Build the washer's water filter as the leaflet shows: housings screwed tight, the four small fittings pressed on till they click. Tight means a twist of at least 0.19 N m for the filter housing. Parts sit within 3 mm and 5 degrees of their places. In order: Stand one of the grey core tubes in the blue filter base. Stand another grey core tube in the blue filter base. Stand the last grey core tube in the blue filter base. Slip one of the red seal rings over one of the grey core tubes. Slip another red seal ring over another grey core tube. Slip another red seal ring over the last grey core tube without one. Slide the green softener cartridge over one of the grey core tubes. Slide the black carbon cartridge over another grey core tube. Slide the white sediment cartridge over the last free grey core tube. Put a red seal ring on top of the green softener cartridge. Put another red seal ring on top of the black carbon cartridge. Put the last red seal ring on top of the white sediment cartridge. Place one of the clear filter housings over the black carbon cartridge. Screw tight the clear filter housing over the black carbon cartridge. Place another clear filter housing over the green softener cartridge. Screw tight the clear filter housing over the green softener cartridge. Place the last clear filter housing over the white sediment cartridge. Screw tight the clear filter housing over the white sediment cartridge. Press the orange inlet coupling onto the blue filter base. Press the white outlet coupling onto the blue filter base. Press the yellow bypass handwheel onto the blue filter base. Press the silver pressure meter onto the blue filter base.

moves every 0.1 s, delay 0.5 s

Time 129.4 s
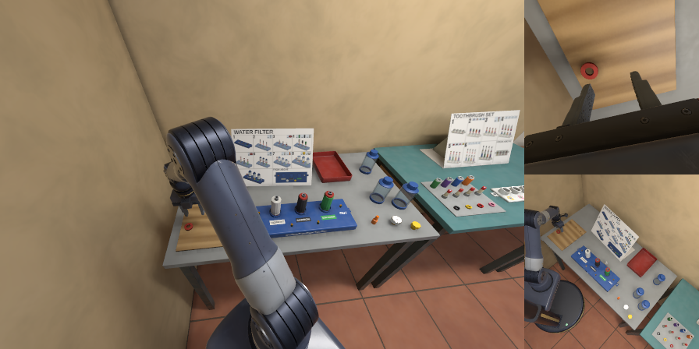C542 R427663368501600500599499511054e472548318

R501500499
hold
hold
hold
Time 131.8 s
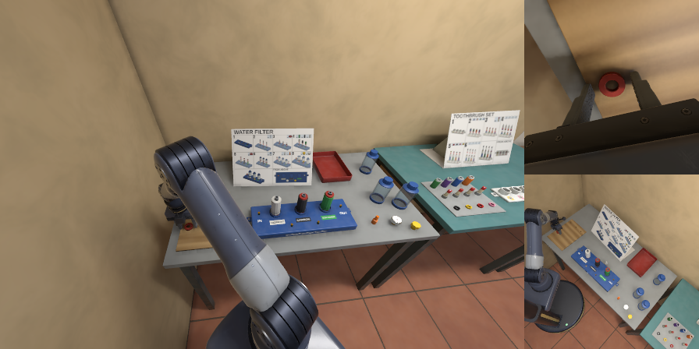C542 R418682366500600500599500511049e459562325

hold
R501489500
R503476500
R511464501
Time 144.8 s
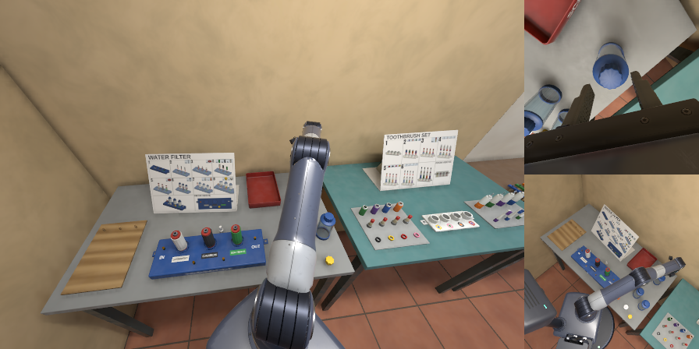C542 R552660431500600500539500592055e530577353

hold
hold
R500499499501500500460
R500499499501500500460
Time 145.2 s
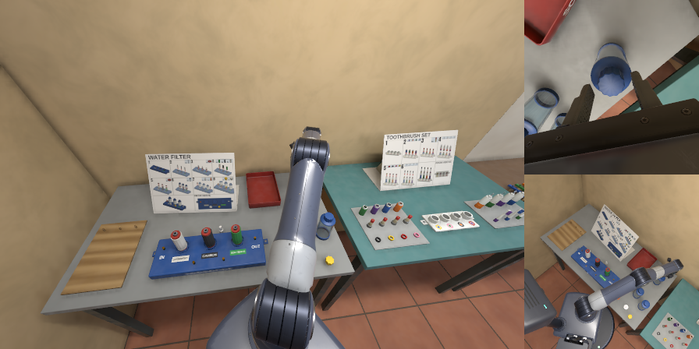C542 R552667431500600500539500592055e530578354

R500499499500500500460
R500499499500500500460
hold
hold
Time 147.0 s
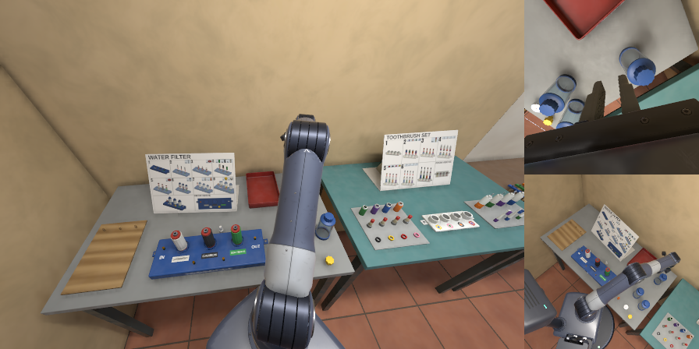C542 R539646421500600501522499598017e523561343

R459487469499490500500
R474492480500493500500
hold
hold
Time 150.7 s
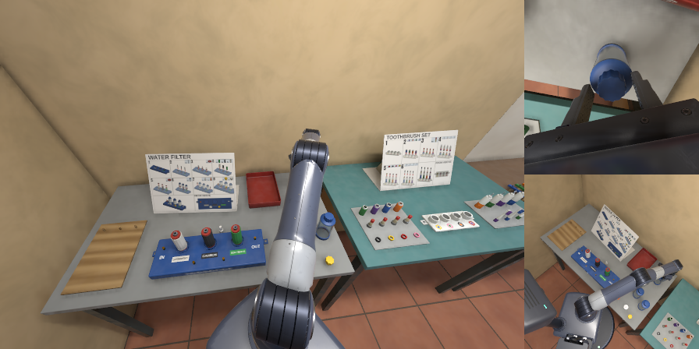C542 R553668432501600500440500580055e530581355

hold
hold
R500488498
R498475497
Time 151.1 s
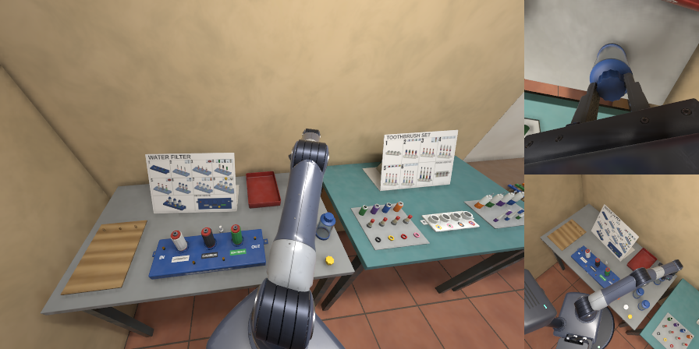C542 R553668432501600500440500580037e530581355

R491464492
R481458485
R473459478
R467465473
R462471471
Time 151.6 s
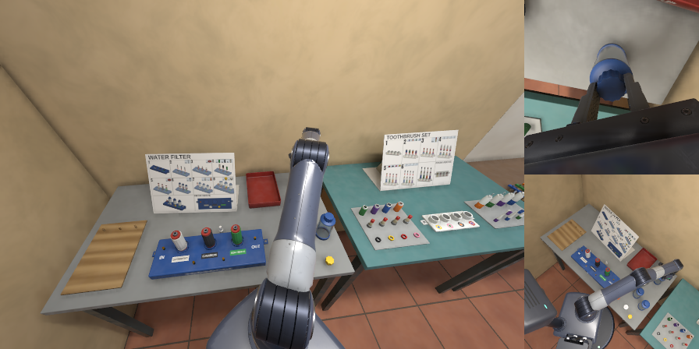C542 R552665431501600500440500580036e530580354

R461476470
R460479468
R459481467
R458483467
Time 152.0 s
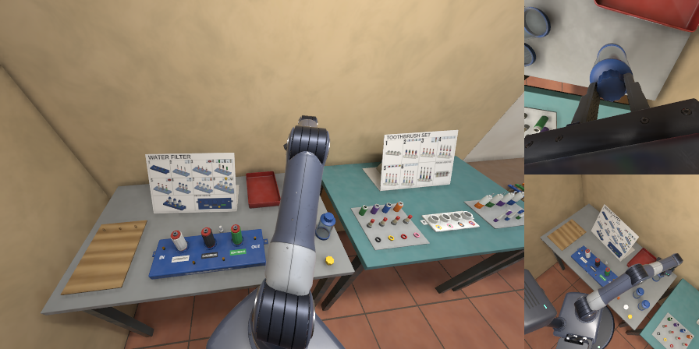C542 R543649425501600501440500580036e525566347

R458485467
R457487467
R457488467
R457489467
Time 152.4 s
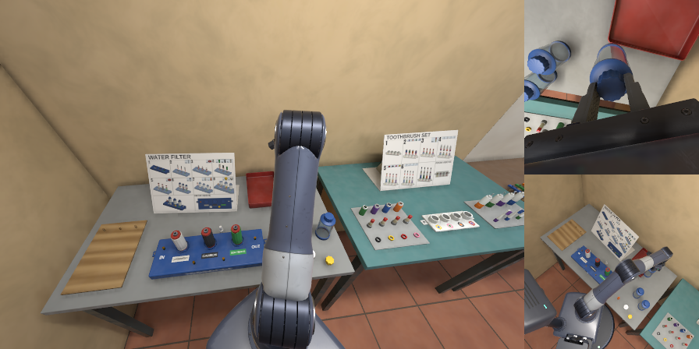C542 R526639412501600501440500580036e517551335

R458491467
R458492467
R457492467
R457493467
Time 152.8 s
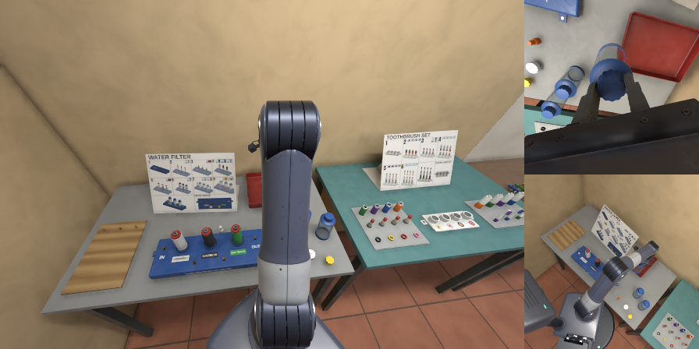C542 R507633398501600501440500580036e509541321

R457494467
R457495467
R457496467
R457497467
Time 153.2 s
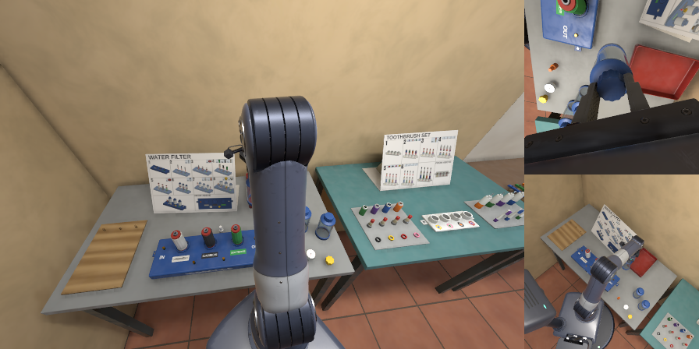C542 R488629383501600501440500580036e503535309

R458499468
R458501469
R462503472
R471505478
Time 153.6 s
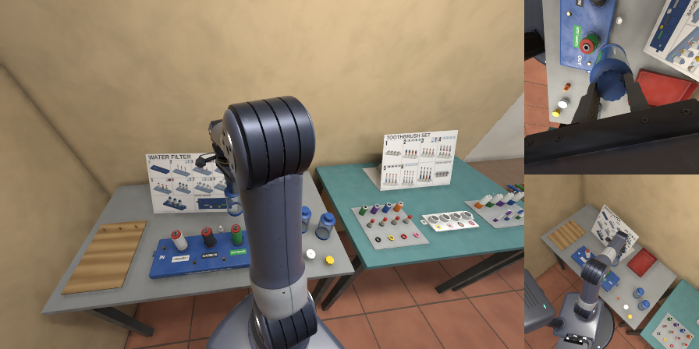C542 R469627369501600501440500580036e499532299

R482506486
R491504494
R498501498
hold
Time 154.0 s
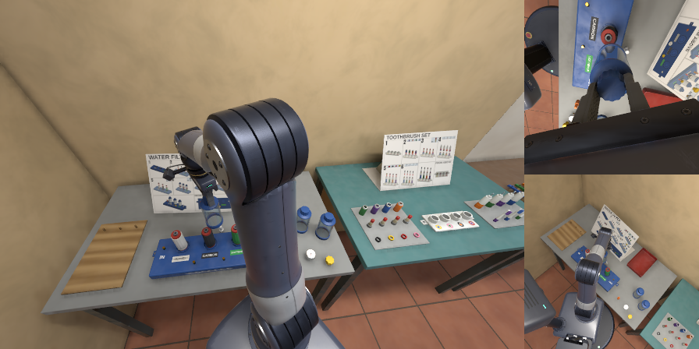C542 R450627355501600501440500580036e496531294

hold
hold
hold
R501500501
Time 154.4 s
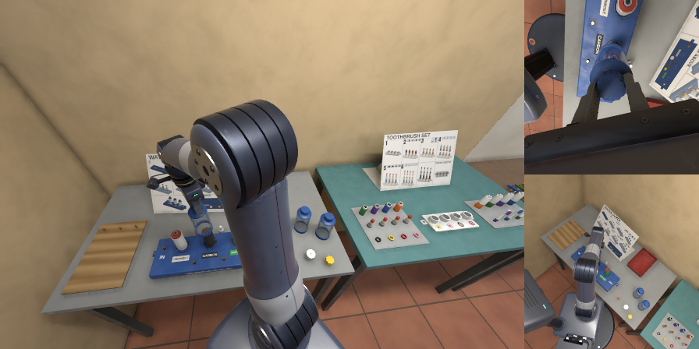C542 R443629350500600500440500580036e493531293

R502500502
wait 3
R501509502
R502520505499501500500
R502529504
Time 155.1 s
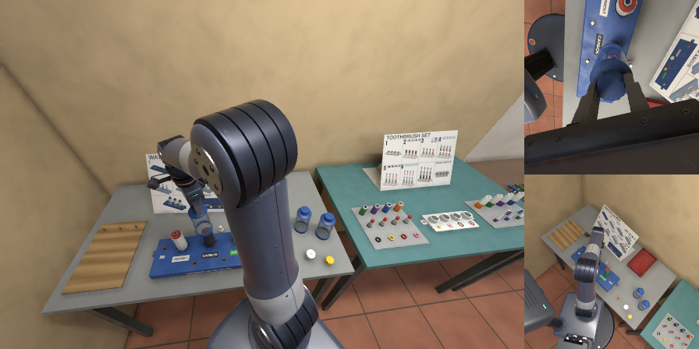C542 R443629350500600500440500580036e493532294

R501533502500500500500
R501536500
R501536500
R501530500
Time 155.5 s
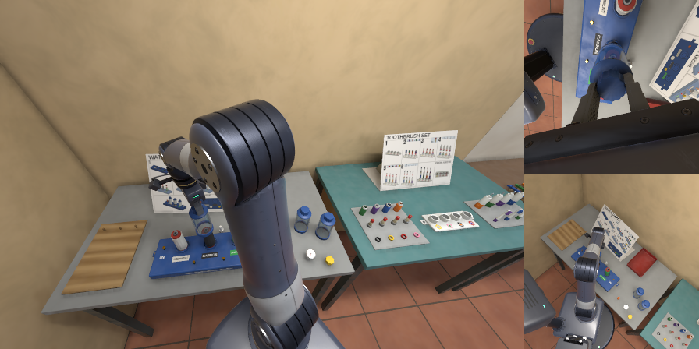C542 R443632351500600500440500580036e492532294

R501523500
R501516499
R501509499
R501504500
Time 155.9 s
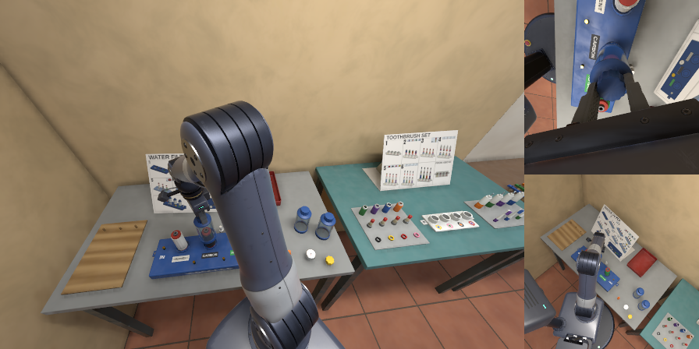C542 R444648352501600499440501580036e487535301

hold
hold
R501500500500523500500
R501500500500547500500
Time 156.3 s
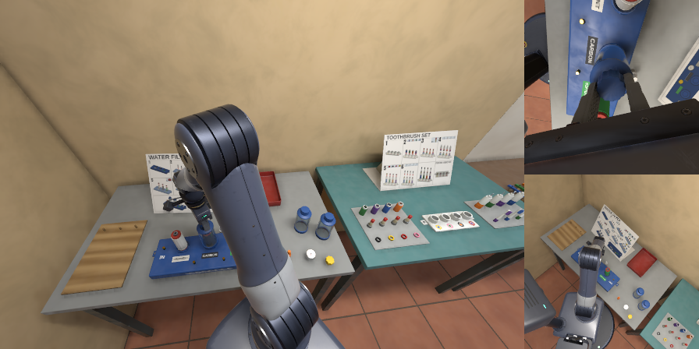C542 R444657352500600500440501580036e482538306

R501500501501555499500
R501500501501555499500
R501500501501554499500
R501500501501554499500
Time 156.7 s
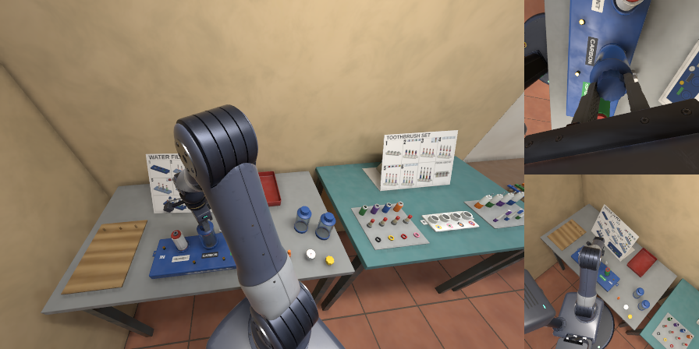C542 R444658352500600500444501583036e482538307

R501500502501555499500
R501500502501555499500
R501500502501555499500
R502500502501555499500
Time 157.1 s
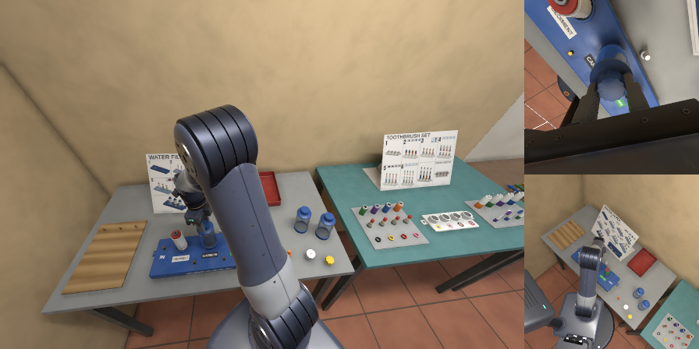C542 R444658352500600499522501597036e482538307

R502500502501555498500
R502500502500555498500
R502500502500555498500
R502500502500555498500
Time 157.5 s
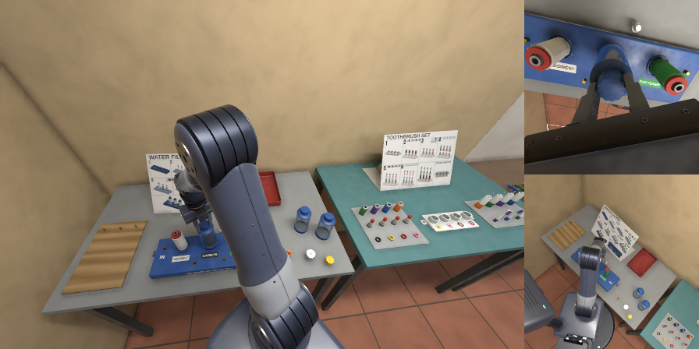C542 R444658351499600499587501549036e482538307

R503500502500555498500
R503500502500555497500
R503500502500555497500
R503500502499555498500
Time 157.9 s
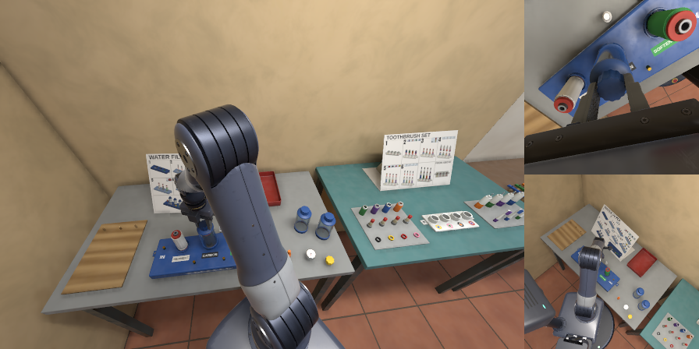C542 R443658351499600499595501468036e482538307

R503500501499555498500
R503500501499552498500
R503500501499541499500
R503500501499527499514
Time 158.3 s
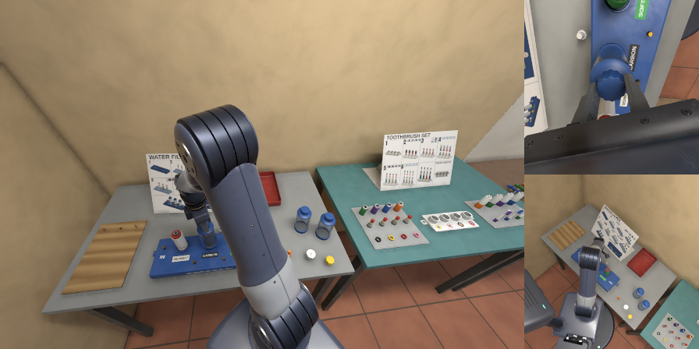C542 R443658352499600500540501408036e482538307

R503500501499514499509
hold
hold
R501500499500500500500
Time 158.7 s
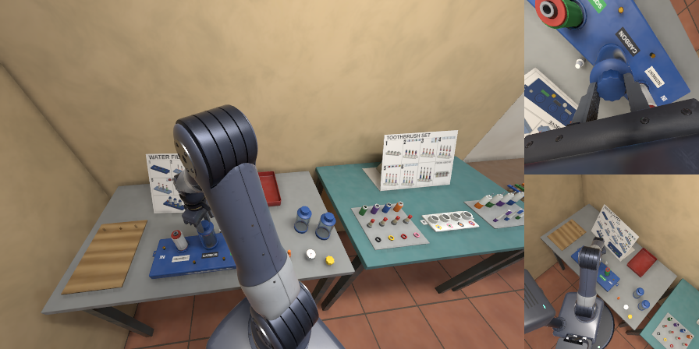C542 R443658352500600500462500407036e482538307

hold
hold
R500499500
hold
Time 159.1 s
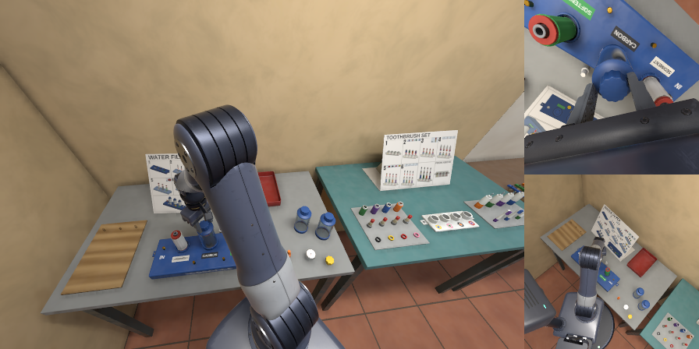C542 R444658352501600500446500416045e482539307

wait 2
R501500500500477500500
R501500500500454501500
R501499500500445501500
R501499500500445500500
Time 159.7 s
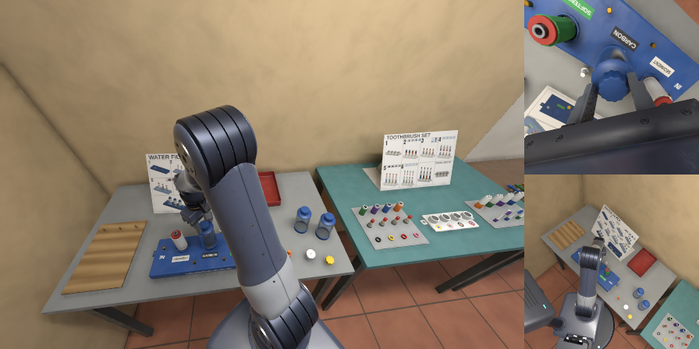C542 R444658352501600500446500416045e482539307

R501500499499445500500
R501500499499445500500
R501499500500445501500
R500499500500444501500
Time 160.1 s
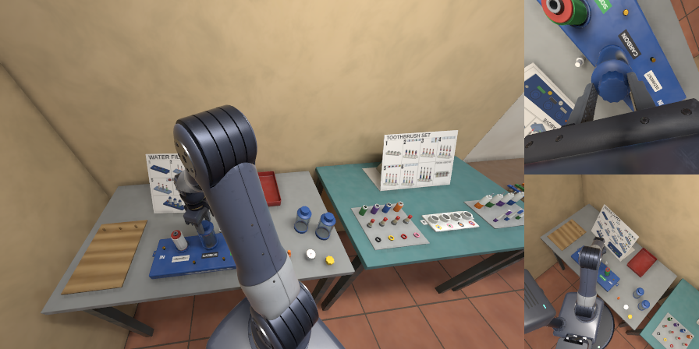C542 R444658352500600500487500401045e482539307

R501500500499445500500
R501500500499445500500
R501499500500445501500
R501499500500446501500
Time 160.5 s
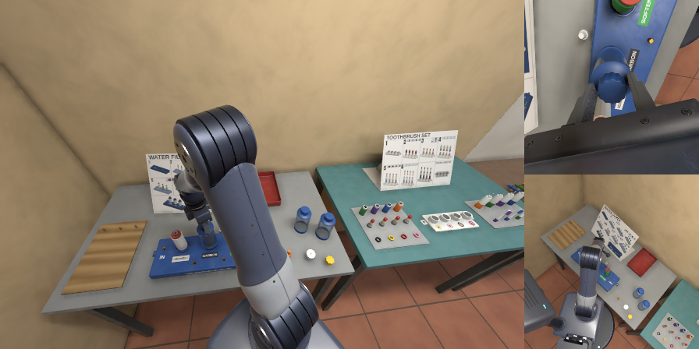C542 R444658352501600500565499424045e482539307

R501500499499445500500
R500500500499445500500
R500499500500445501500
R501499500500445501500
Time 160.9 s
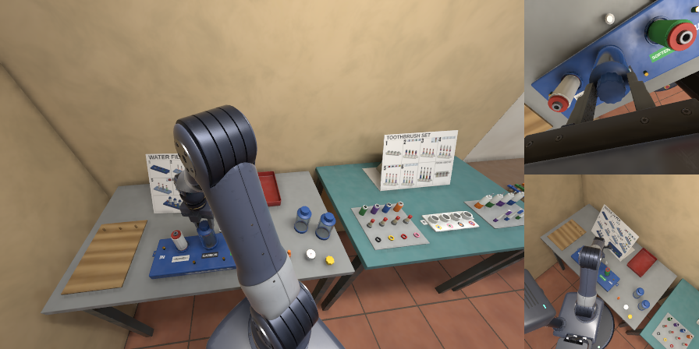C542 R444658352500600500600500498045e482539307

R501500500500445500500
R501500500500445500500
R501499499500445500500
R501499499500446501500
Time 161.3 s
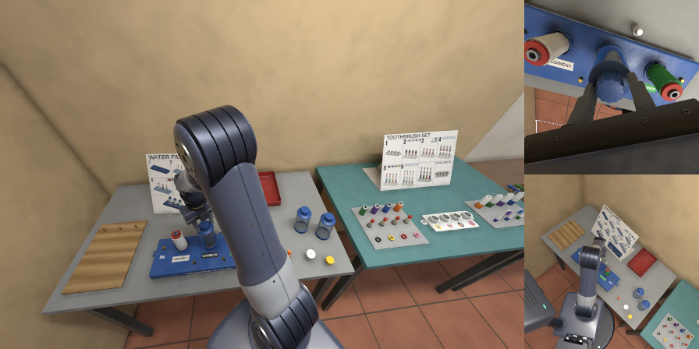C542 R444658352500600499569500572045e482539307

R501500500499446501500
R501500500499445500500
R500500500500445500500
R500499500500445501500
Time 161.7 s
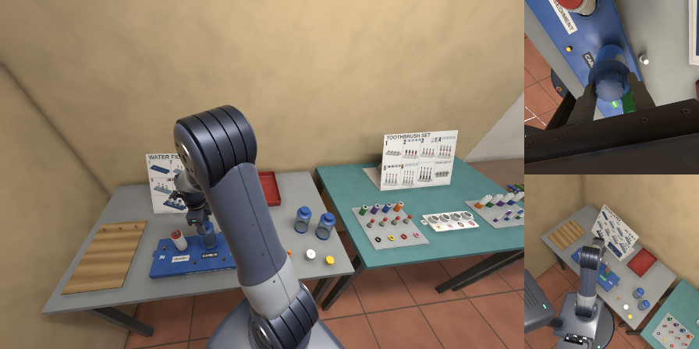C542 R444658352501600500492500600045e482539307

R501499500500446501500
R501499500500448501500
R501500499500459500500
R501500500500472500500
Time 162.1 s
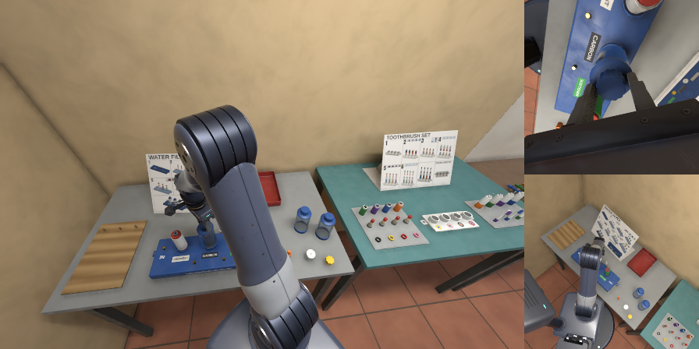C542 R444658352501600499421501561045e482539307

R501500500500486500500
hold
hold
R501499499500500500479
